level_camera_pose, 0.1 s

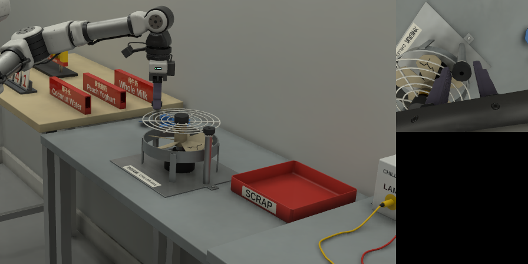R -85 514 1718, 0 100 0, -6 0 100, 37. Camera 667, 2 33 94, 100 -5 0
R479628680500600500494500600037

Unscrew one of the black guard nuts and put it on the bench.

R479628680500600500494500600018
